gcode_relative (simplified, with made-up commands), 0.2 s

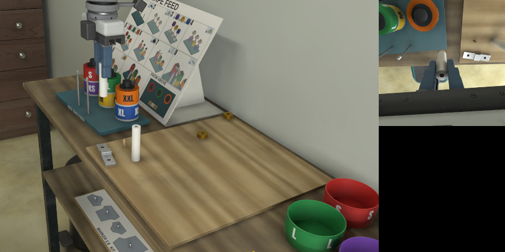R 400 -117 979, -1 -1 -100, 8 -100 1, 18. Camera 41 -984 1319, 51 73 -45, 84 -54 7

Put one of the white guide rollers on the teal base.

G91 G1 X-2.4 Y42.2 Z16.6 A0.0 B0.0 C0.0 S12.3
